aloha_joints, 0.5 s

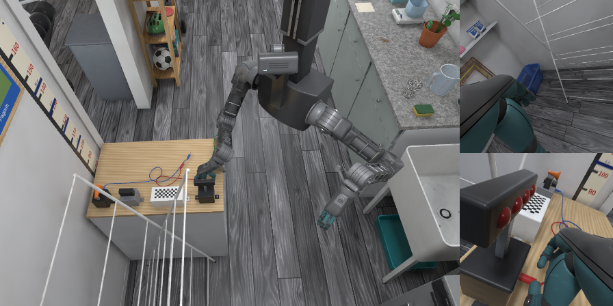R joints 24 7 -37 107 -17 -104 81, 543 -85 47, 18 17 -97, 68 -73 0, 12, tips 17 28 106, 18 66 108, 7 44 71, -10 40 63. L joints -30 67 64 124 80 -91 13, 385 492 286, 0 0 -100, -100 0 0, 96, tips 15 12 123, 21 -106 124, 4 -106 125, -13 -107 122. Torso joints 311. Base. Camera 1018 577 1524, -39 -39 -83, -68 73 -2
[-0.529, 1.172, 1.117, 2.166, 1.399, -1.583, 0.229, 1.00, 0.015, 0.012, 0.123, 0.021, -0.106, 0.124, 0.004, -0.106, 0.125, -0.013, -0.107, 0.122, 0.415, 0.114, -0.650, 1.864, -0.291, -1.815, 1.419, 0.13, 0.017, 0.028, 0.106, 0.018, 0.066, 0.108, 0.007, 0.044, 0.071, -0.010, 0.040, 0.063, 0.311, 0.000, 0.000, 0.000]

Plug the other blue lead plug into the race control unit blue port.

[-0.529, 1.172, 1.116, 2.166, 1.398, -1.583, 0.229, 1.00, 0.015, 0.012, 0.123, 0.021, -0.106, 0.124, 0.004, -0.106, 0.125, -0.013, -0.107, 0.122, 0.463, 0.251, -0.515, 1.968, -0.191, -1.831, 1.276, 0.11, 0.017, 0.028, 0.106, 0.018, 0.066, 0.107, 0.007, 0.044, 0.073, -0.010, 0.040, 0.066, 0.311, 0.000, 0.000, 0.000]
